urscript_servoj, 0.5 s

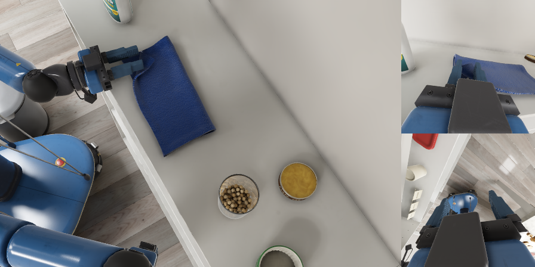R joints 0 48 64 0 -113 0, 682 -216 1144, 0 0 -100, 0 -100 0, 94. L joints -21 -11 119 -77 -58 68, 526 244 1189, 82 57 -2, 57 -82 0, 30. Torso joints 830. Camera 777 -204 2003, -7 35 -93, 97 25 3
servoj([0.0004, 0.8399, 1.1256, 0.0001, -1.9656, 0.0000]) # right
rq_move(0) # right
servoj([-0.3619, -0.1925, 2.0752, -1.3469, -1.0096, 1.1918]) # left
rq_move(174) # left
set_torso([0.830])

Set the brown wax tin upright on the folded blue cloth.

servoj([0.0005, 0.8386, 1.1290, 0.0002, -1.9673, -0.0001]) # right
servoj([-0.4015, -0.2123, 2.1017, -1.3604, -1.0477, 1.1939]) # left
